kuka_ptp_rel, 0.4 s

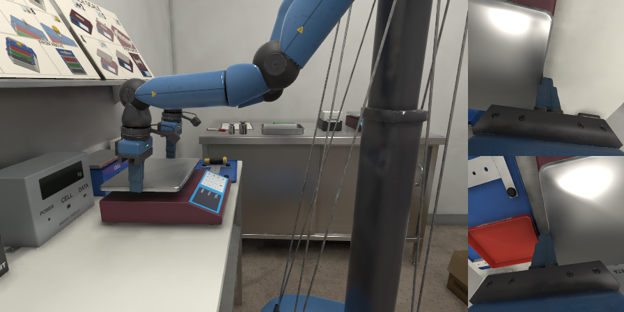R joints 6 10 86 0 -89 8, 518 -267 115, 11 -2 -99, 24 97 1, 0. L joints -20 28 58 0 -80 6, 590 32 114, 10 -3 -99, 24 97 0, 0. Torso joints 831. Base. Camera 463 740 363, -16 -96 -25, -99 17 -1

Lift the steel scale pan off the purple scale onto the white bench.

R: PTP_REL {A1 -0.08, A2 -0.27, A3 2.44, A4 -0.02, A5 -2.11, A6 0.12}
L: PTP_REL {A1 0.07, A2 -0.64, A3 3.18, A4 -0.01, A5 -2.47, A6 -0.02}
